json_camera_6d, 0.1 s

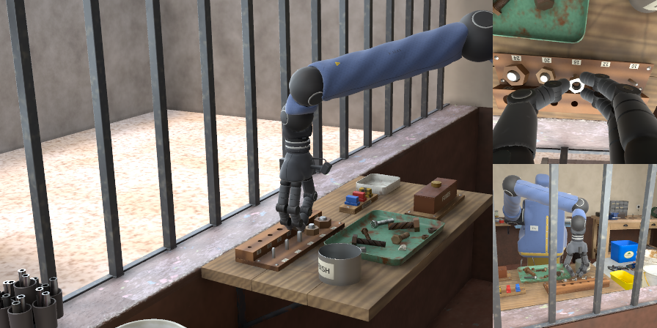R 131 138 1784, 4 96 27, -56 24 -79, 16, tips 0 -19 176, 15 17 178, -15 21 178. Base. Camera 684, -4 -96 -27
{"arm": {"position": [0.131, 0.138, 1.784], "rotation": [0.827, 0.117, -0.550, -0.561, 0.242, -0.792], "gripper": 0.016, "thumb": [0.000, -0.019, 0.176], "index": [0.015, 0.017, 0.178], "middle": [-0.015, 0.021, 0.178]}, "base": [0.000, 0.000, 0.000]}

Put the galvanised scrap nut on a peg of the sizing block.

{"arm": {"position": [0.132, 0.142, 1.785], "rotation": [0.827, 0.117, -0.550, -0.561, 0.243, -0.792], "gripper": 0.001, "thumb": [0.000, -0.008, 0.172], "index": [0.015, 0.009, 0.175], "middle": [-0.015, 0.010, 0.175]}, "base": [0.000, 0.000, 0.000]}
